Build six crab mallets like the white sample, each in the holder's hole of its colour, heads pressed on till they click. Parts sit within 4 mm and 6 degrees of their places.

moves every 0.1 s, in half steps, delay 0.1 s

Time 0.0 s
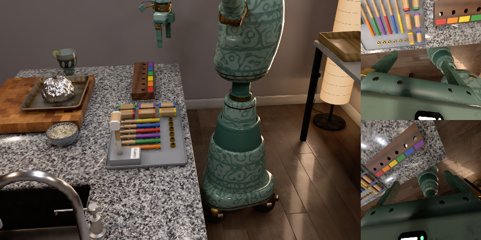C531 R470633726500600500527500596110e513580784 L479628623500600499526501597110e537562581

hold
R500506500 L500506500e502494507
R500520500e501506498 L500520500e505490521
R500536500e501514498 L500536500e505500526
R499548502e500524500 L499546502e502512522
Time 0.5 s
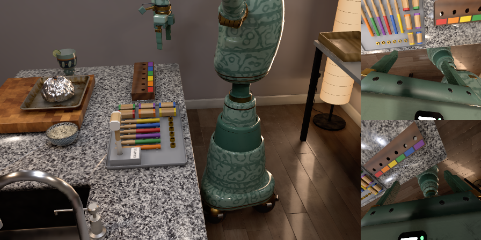C531 R470636726500600500527500596110e513580783 L479631623500600499526501597110e538560583

R499550502e497530501 L500548500e500520517
R500540500e497530503 L502542501500500500500e501524513
R503536499e497528503 L503536499e504526512
R502528501e499524502 L503528499e509524514
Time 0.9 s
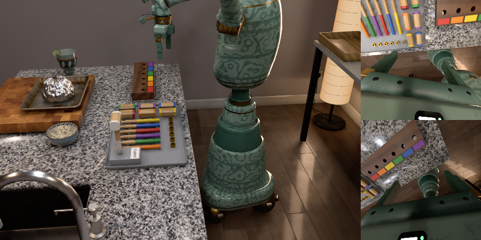C531 R470646726500600500527500596110e513587784 L479641623500600499526501597110e538564587

R502512501e502514501 Le512514513
L502500501
hold
hold
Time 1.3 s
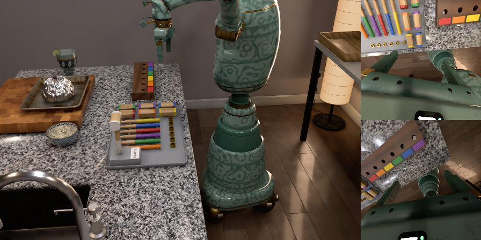C531 R470649726500600500527500596110e513590784 L479643623500600499526501597110e540568590

hold
hold
R502500501 B500501501
B500504502
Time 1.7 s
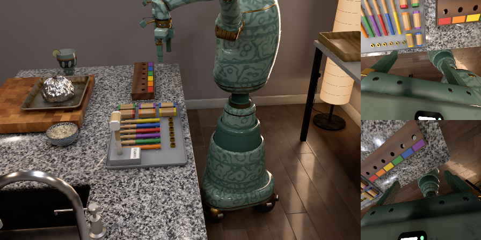C531 R470649726500600500527500596110e513590784 L479644623500600499526501597110e539567590

B499508504
B498512506
B498515508
B498518510
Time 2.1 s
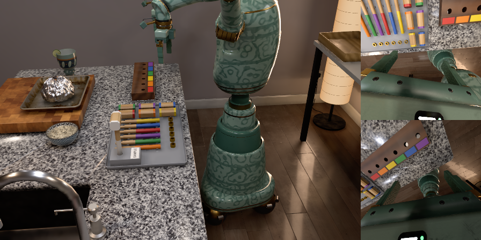C531 R469649721500600500525500597110e511590780 L480643617500600499525501597110e540567586

B498521512
B498524513
B497527514
B496530516
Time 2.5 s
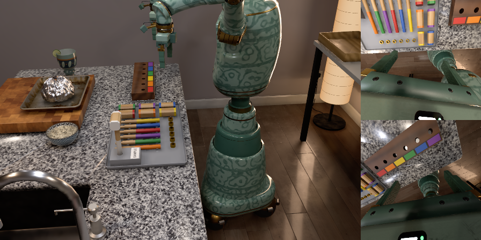C531 R467649707500600500522500598110e507590769 L481643605500600499521501598110e543568576

B496533518
B496535519
B495538520
B495540522
